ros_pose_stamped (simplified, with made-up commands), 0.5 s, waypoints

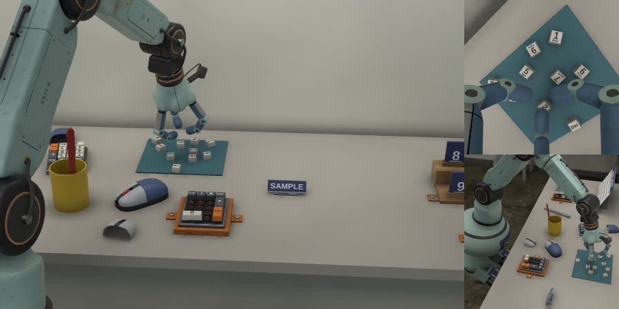R 557 -183 857, 27 -8 -96, -89 -40 -22, 24, tips 0 -20 132, 17 10 133, -18 10 132. Base. Camera -994 -470 1592, 89 10 -45, 11 -99 0
pose: {position: {x: 0.5567, y: -0.1826, z: 0.8572}, orientation: {x: -0.825, y: 0.547, z: -0.135, w: 0.042}}
gripper: {position: 0.0244}
thumb: {thumb_x: 0.0000, thumb_y: -0.0202, thumb_z: 0.1324}
index: {index_x: 0.0174, index_y: 0.0101, index_z: 0.1325}
middle: {middle_x: -0.0175, middle_y: 0.0102, middle_z: 0.1324}
base: {forward: 0.0000, left: 0.0000, turn_left: 0.000}

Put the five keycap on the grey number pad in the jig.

pose: {position: {x: 0.5925, y: -0.1738, z: 0.8234}, orientation: {x: -0.783, y: 0.622, z: 0.002, w: 0.003}}
gripper: {position: 0.0236}
thumb: {thumb_x: 0.0000, thumb_y: -0.0206, thumb_z: 0.1324}
index: {index_x: 0.0171, index_y: 0.0097, index_z: 0.1326}
middle: {middle_x: -0.0179, middle_y: 0.0104, middle_z: 0.1324}
base: {forward: 0.0001, left: -0.0001, turn_left: 0.000}
